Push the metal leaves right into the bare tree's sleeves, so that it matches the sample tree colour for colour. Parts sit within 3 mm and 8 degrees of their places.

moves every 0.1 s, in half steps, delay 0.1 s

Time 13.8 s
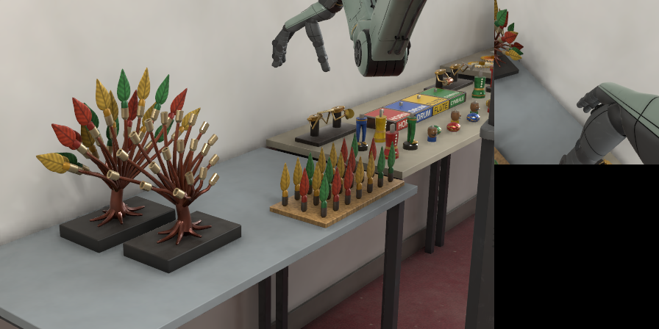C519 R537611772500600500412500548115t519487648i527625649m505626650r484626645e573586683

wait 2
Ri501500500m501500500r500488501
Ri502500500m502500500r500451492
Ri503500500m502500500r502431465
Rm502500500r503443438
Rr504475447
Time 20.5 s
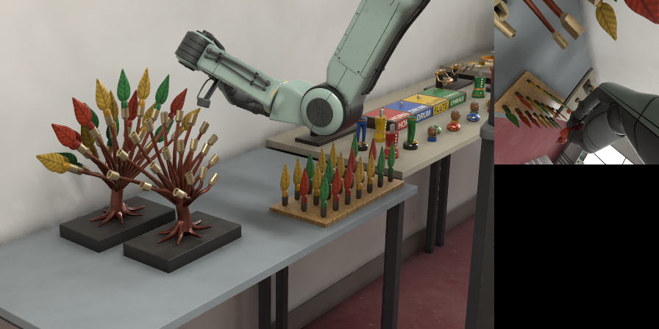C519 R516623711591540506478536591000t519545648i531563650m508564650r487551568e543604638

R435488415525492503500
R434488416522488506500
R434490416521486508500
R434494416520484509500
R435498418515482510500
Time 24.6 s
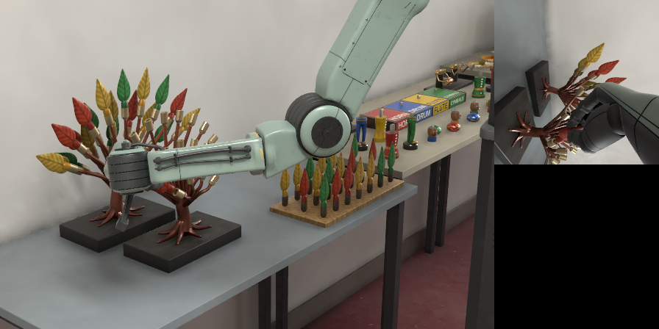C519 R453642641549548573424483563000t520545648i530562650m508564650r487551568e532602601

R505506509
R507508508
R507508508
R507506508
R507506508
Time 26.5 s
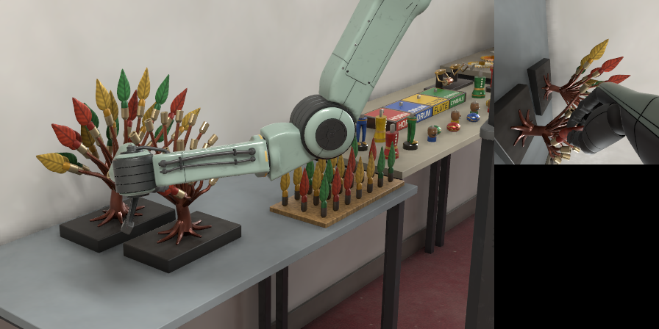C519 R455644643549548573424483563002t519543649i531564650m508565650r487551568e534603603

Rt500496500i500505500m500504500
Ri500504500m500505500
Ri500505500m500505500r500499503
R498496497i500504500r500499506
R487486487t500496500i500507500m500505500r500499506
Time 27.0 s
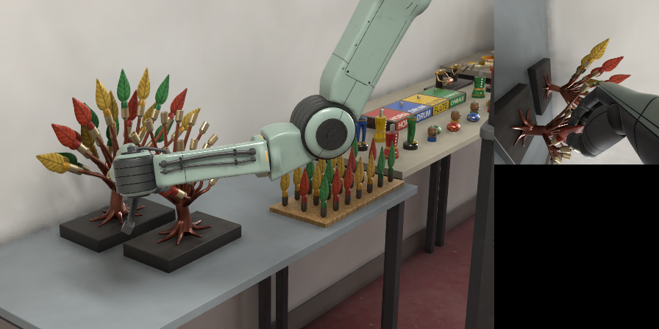C519 R455644643549548573424483563011t519539648i531569649m508571649r487551569e534603603

R478472476500502500500t500493500i500509500m500507500r500499506
R485460483498508508500m500507500r500499505
R501454502495514515500t500497500r500499504
R524448525492520519500r500499503
R544444546493526520500
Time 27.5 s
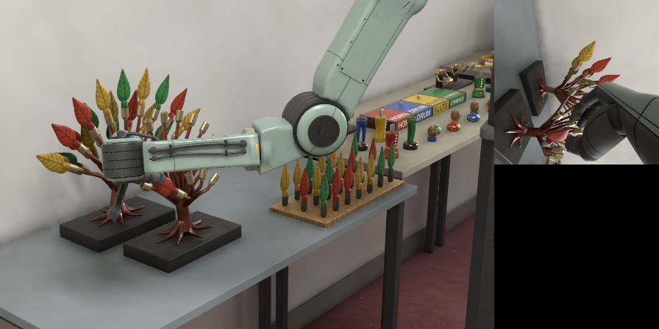C519 R453636640550552569429480567027t519533648i531579649m508579650r487549578e531601601

R559448560492530519500
R566456568490532515500
R569468573487530510500
R572478578484526505500
R573490582479520503500
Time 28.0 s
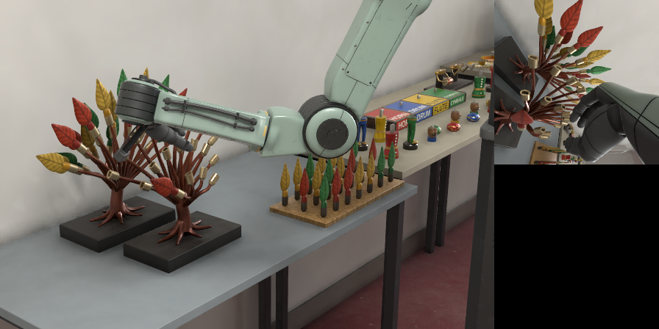C519 R469624655557567548453478586028t519533648i531579649m508580650r487548580e538605610

R572502585475516501500
R571514583470510497500
R566524579466504497500
R560528573465498500500
R557530568467494503500
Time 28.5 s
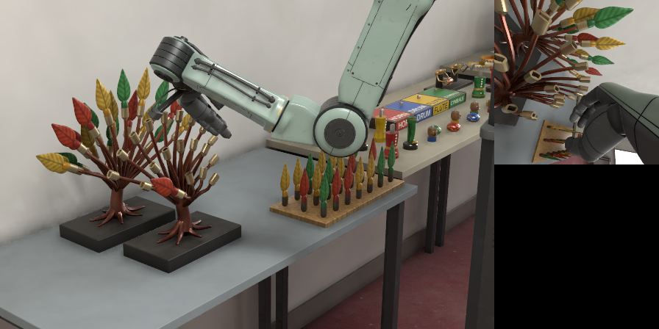C519 R488626677561577520465503594028t519533648i531579649m508580650r487548580e546608620

R553532566469488507500
R551536565468484510500
R547536563472482512500
R546536561475480517500
R545536559479480520500
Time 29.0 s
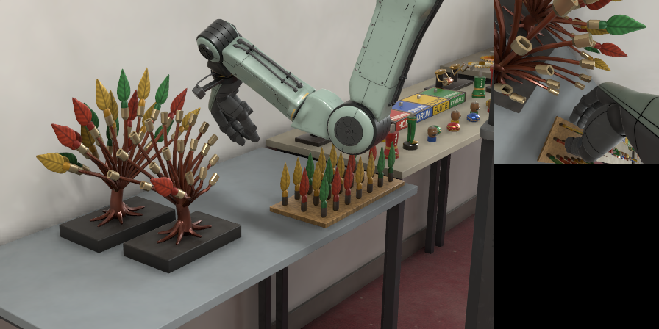C519 R503636695555584502453529583028t519533648i531579649m508580650r487548580e555610628

R544534558484480524500
R545534555487482529500
R545534555491484531500
R545532555496486533500
R546532549500490535500
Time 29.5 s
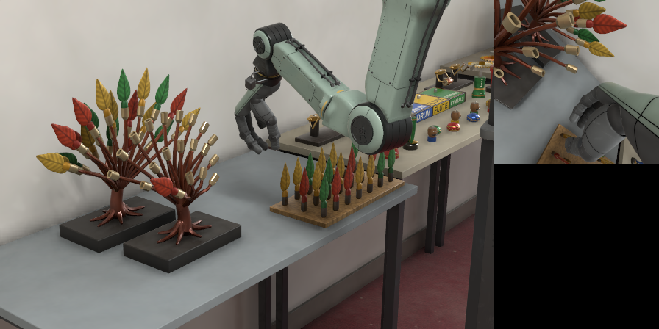C519 R514646711534594495432528568028t519533648i531579649m508580650r487548580e566611631

R545530543504494535500
R541526538508498533500
R531518528506502526500
R520512518505502516500
R510508508502500508500
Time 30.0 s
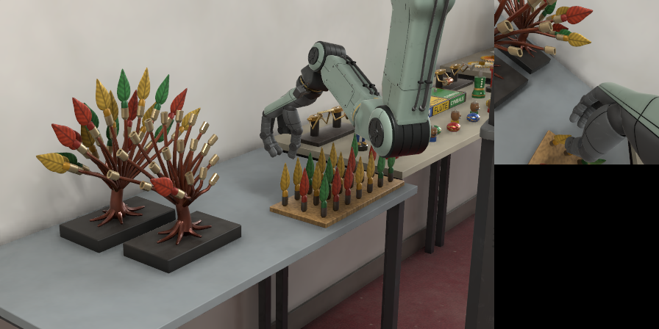C519 R524653723503600499424503565028t519533648i531579649m508580650r487548580e574612627

R504502502501500502500
R500500500
hold
R499502498t500501500m500499500
R497516499t500504500i500497500m500496500
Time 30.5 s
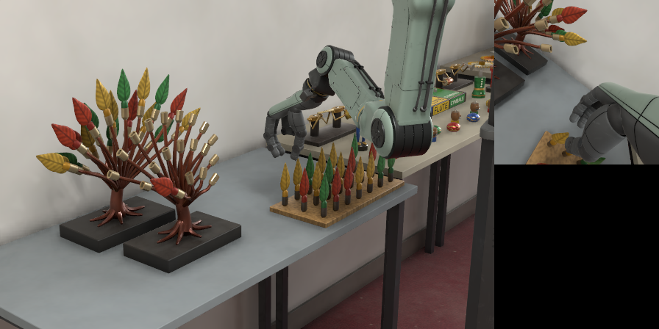C519 R525654724500600500424500565028t519533648i531579649m508580650r487548580e575613627

R497532502m500496500
R497546502t500504500m500496500
R498552501t500503500i500497500m500496500
R500544500t500503500m500496500
R500530500t500503500i500497500m500495500
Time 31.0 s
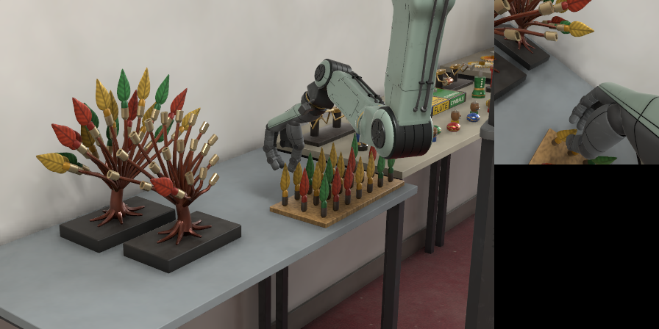C519 R525664724500600499424501565018t519538648i531576649m508574650r487548580e575613626

R500514500t500503500i500497500m500495500
Rt500503500i500497500m500495500
Rt500503500i500497500m500495500
Rt500503500i500497500m500495500
Rt500503500i500497500m500495500
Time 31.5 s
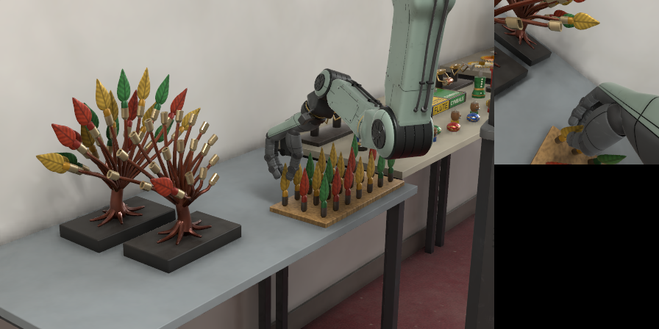C519 R525668724500600500424500565007t520542648i531571649m508566650r487548580e575613626

Rt500504500i500496500
Rt500499500m500500499
Ri500496500m500501499
Ri500496501
Ri500496500
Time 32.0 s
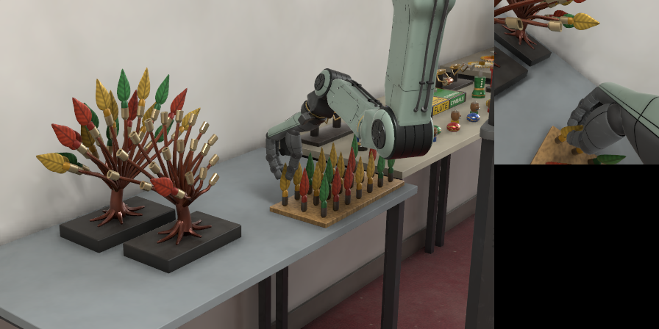C519 R525668724500600500424500565003t520543649i531566650m508565650r487548580e575613626

Rt500504499i500500499m500498499
R500498500t501509498i499500499m500497499r500500497
R499478498t501506499i499501500m500498500r500500496
R498458497501500497500i499498499m500498499
R490454492502496487500t500505498i499496498m499497498r500500496
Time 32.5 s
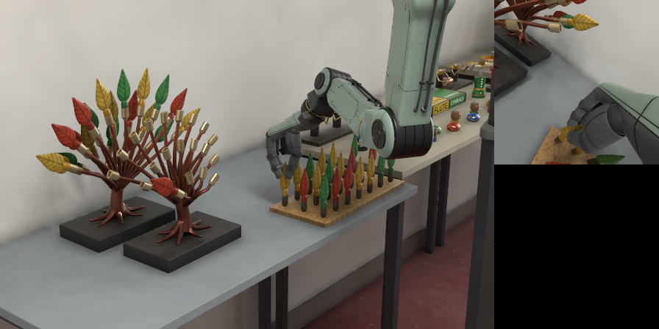C519 R525666724500600500424500565001t520545648i530566650m508564650r487548577e575613626

R482456485500492477500t500506498
R471456475500490469500t500507498m500497499r500500497
R461454465501490467500t501508498m500496499r500501497
R451450450502492464500m500496498r500501497
R445444440503496466500t501508498i500495499m500495498r500501497
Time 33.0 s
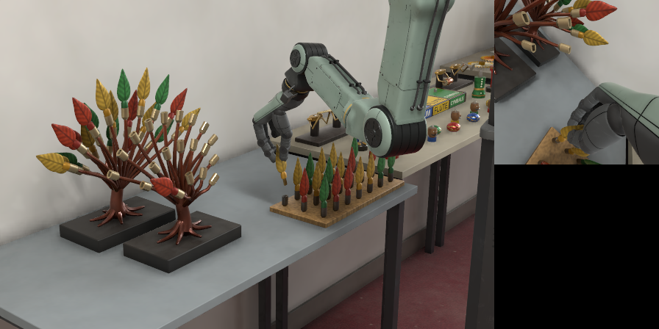C519 R519653718522597502421517560000t519545648i530565649m508564650r487549572e571612628

R441442433505498469500r500501497
R440444431507500473500
R439444429508502479500t500509497r499502499
R440448427511502484500
R440450427512502488500
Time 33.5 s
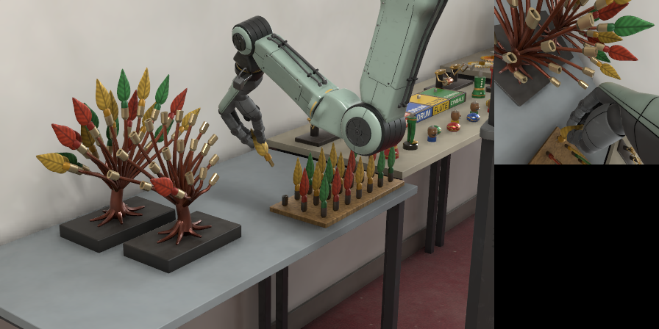C519 R505637700548587509428533561000t520545648i531564650m509563650r487551568e561611629

R439450425513502490500
R439454425513502495500
R436460424512502497500
R434464425512500500500
R431470424511498503500
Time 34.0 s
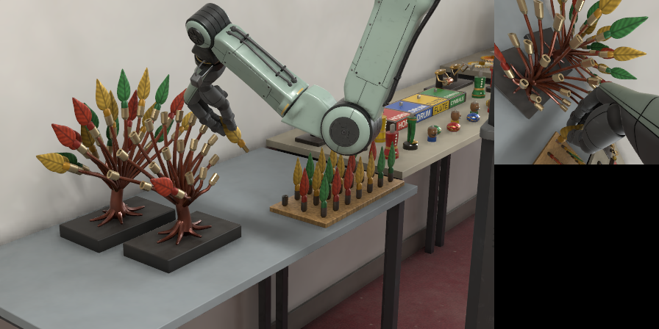C519 R488624680554582520431530566000t520545648i531564650m509563650r486552568e549609625

R429476424511496503500
R428480427509494504500
R423484430509494507500
R419488432509496507500
R419494434510494508500
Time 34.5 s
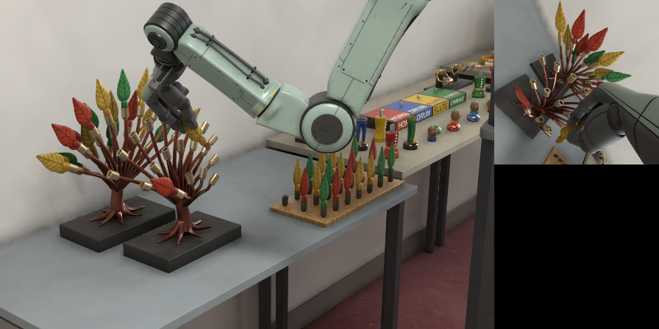C519 R468617659550581531428520566000t520545648i531564650m509563650r486552568e537605617

R416500441513494511500
R418508453517494513500
R423516465521492511500
R444520480520494509500
R469518495514496508500
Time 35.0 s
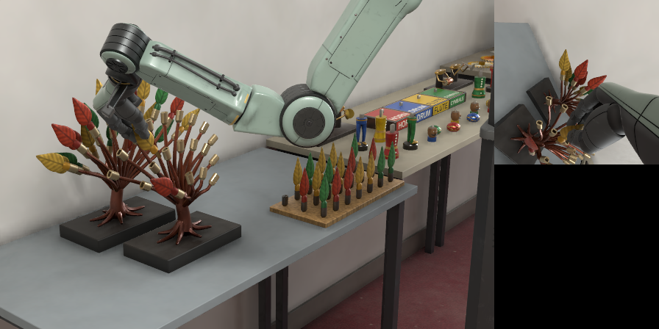C519 R445618645542579546423503564000t520545648i531564650m509563650r486552568e526599609

R489510502508498505500i499497498m499495497r500500499
R499502503
R501500502500498500500
hold
hold
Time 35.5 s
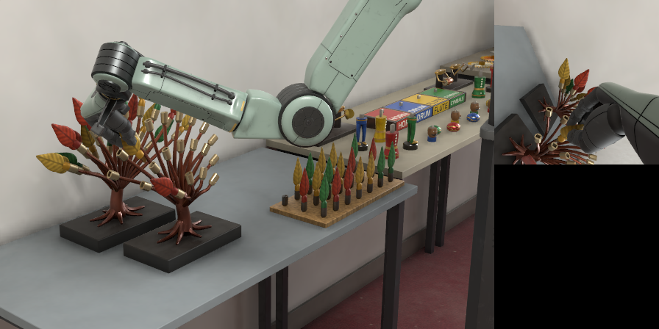C519 R440620644538576552422497562000t520545648i531565649m508563649r486552567e526599607

hold
R503500501
R505502501501496497500
R507506503500494496500
R507506503500494496500
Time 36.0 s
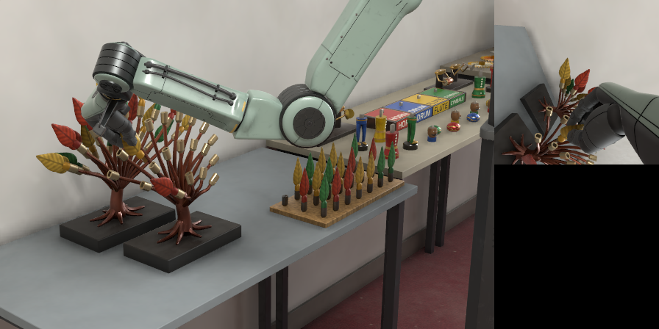C519 R441620644538576553421497561000t520545648i531565649m508563649r486552567e527599607

R507506503500494496500
R507508503500494496500
R508508505
R506508506
R505508504
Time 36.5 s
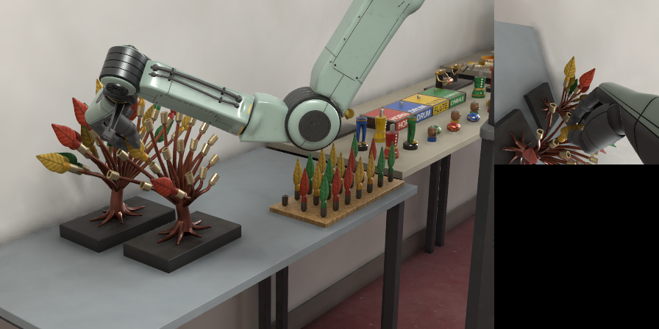C519 R442622645538575555418500557000t520545648i531565649m508563649r486552567e529601608

R505508504
R506508506
R506508506
R504508507
R503508505
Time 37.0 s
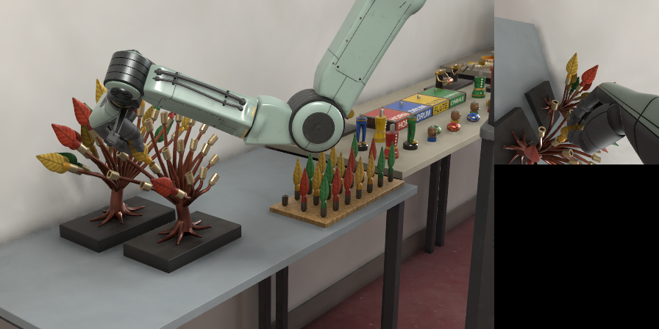C519 R444625647538575554418500557000t520545648i531565649m508563649r486552567e531602609

R505508504
R506508506
R506508506
hold
R501502502
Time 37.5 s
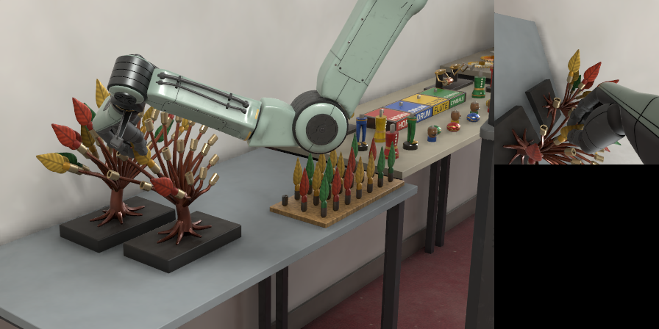C519 R445627648538575555418500557000t520545648i531565649m508563649r486552567e533603609

hold
hold
R503502501t500507498i499498500
Rt500503499i500499500m500498499
R503502501t500499500i500500499m500501500
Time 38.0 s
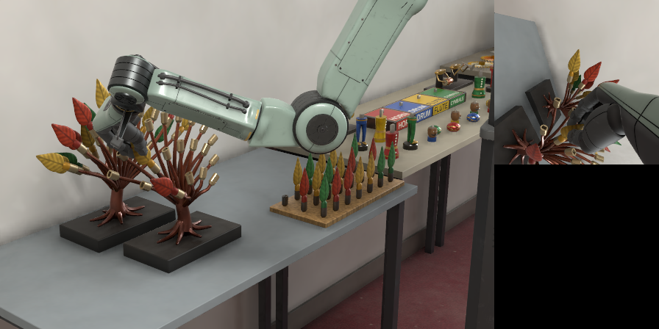C519 R445627648538575555418500557000t520545648i531566650m508563649r486552567e533603609

Ri500500499
Rt500499500i500501500m500501500
Ri500501500m500501500
Rt500498500i500503500m500503500
Rt500497500i500504500m500504500
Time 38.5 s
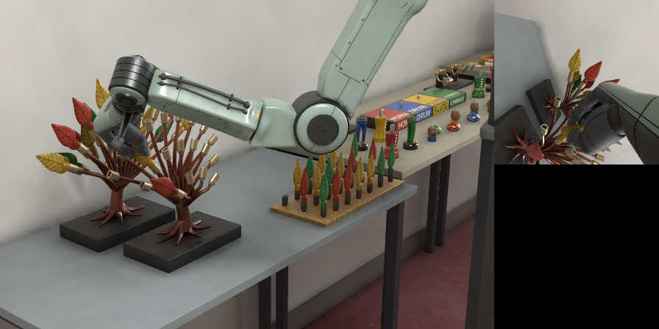C519 R445627648538575554418500557004t520543648i531567649m508565649r486552567e533603609

Rr500499501
R499498498t500499500m500504500r500498506
R491484489t500496500i500504500m500506500r501497508
R484468481t500493500i500508500m500509500r501498508
R489460490495500508500t500493500m500508500r500499506
